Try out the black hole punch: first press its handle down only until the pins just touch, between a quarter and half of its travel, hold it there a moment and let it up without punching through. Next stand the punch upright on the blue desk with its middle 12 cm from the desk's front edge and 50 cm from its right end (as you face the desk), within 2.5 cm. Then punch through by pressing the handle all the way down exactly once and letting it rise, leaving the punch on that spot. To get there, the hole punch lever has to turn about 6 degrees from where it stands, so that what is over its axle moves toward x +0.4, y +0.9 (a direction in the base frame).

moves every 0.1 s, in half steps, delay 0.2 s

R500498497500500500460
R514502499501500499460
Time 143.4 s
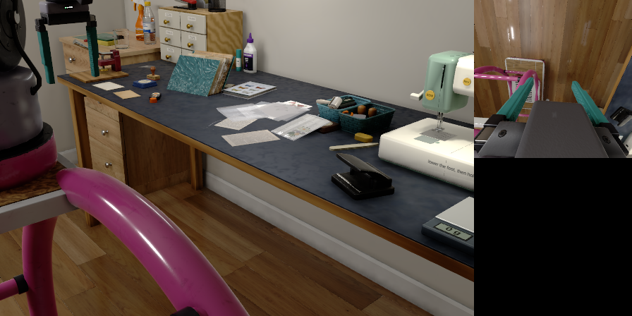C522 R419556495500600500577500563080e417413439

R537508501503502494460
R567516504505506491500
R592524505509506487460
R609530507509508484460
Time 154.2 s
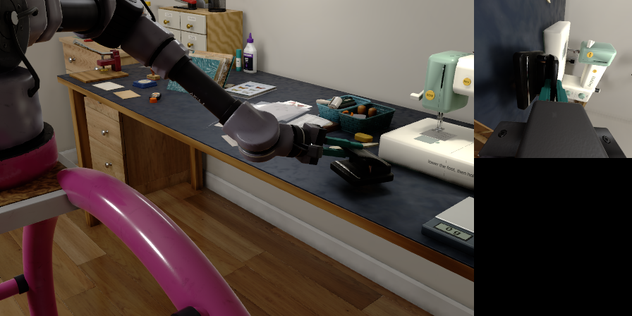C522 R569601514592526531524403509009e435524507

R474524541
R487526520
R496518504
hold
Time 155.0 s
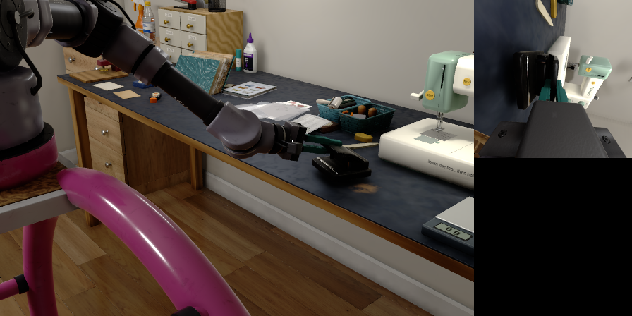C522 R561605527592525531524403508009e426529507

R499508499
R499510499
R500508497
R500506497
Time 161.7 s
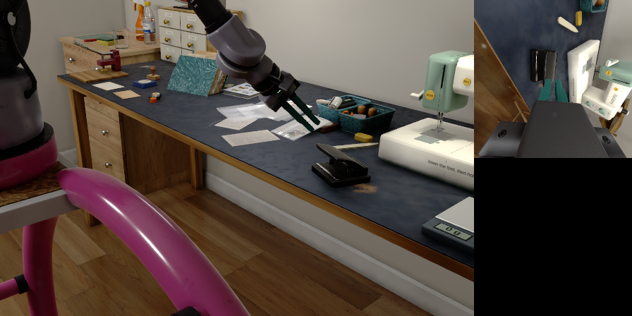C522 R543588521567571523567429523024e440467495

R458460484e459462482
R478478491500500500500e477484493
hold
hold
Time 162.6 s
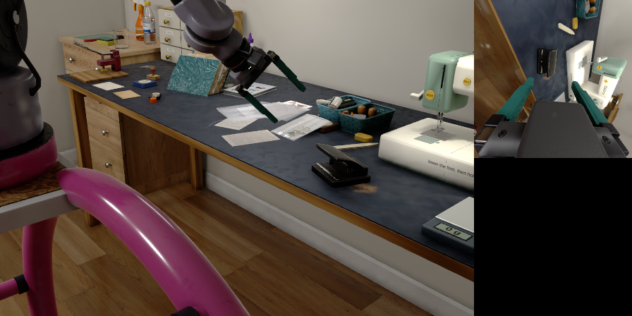C522 R529576516567571523567429523080e427454490

hold
hold
hold
hold
hold
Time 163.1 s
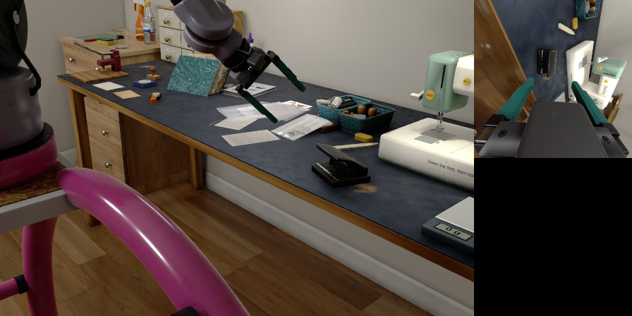C522 R529576516567571523567429523080e427455490

R500496497
hold
hold
hold
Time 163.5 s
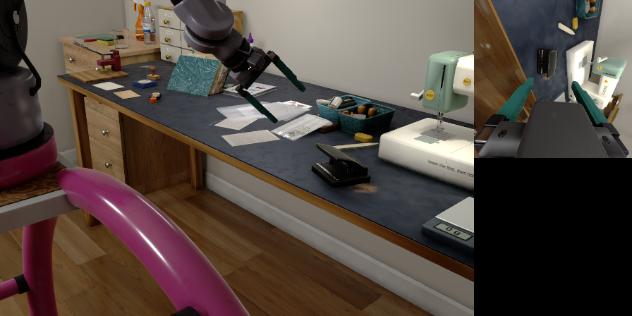C522 R529576516567571523567429523080e427455490

done
